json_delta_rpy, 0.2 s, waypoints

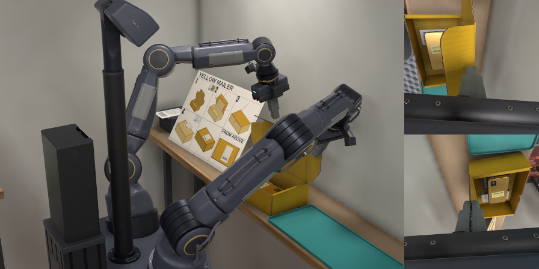R 582 -71 193, 1 46 -89, -100 0 0, 2. L 553 108 264, 25 0 -97, 97 -1 25, 0. Base. Camera -553 -1352 939, 46 80 -38, 87 -50 -1

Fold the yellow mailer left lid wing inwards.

{"right": {"position": {"x": 0.0, "y": -0.2, "z": -0.7}, "rotation": {"roll": -0.1, "pitch": 0.1, "yaw": 0.0}, "grip": 0.00}, "left": {"position": {"x": 14.6, "y": 43.5, "z": 5.4}, "rotation": {"roll": 0.0, "pitch": 4.1, "yaw": 0.0}, "grip": 0.22}}
